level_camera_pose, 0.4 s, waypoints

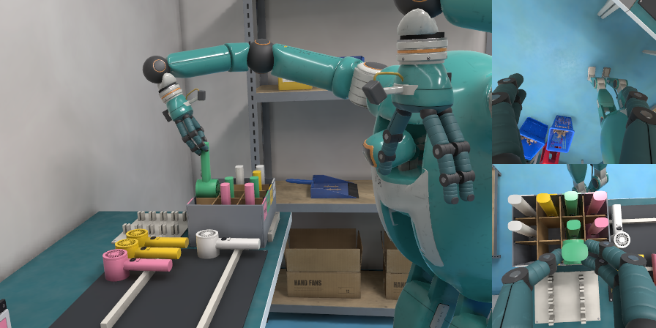R -130 259 1344, 46 88 -11, -17 -3 -99, 22, tips 0 -20 145, 12 21 146, -12 17 146. L 217 181 655, 0 100 0, -34 0 94, 126, tips 0 75 145, 12 -74 147, -12 -74 147. Base. Camera 497, -1 23 97, 100 5 0
R468565586546588489483497401022t500500500i500500500m500500500 L554545414500600500466500594126t500500500i500500500m500500500 B500500500

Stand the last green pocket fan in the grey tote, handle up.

R467575586547588488483496402007t500512496i500487496m500494498
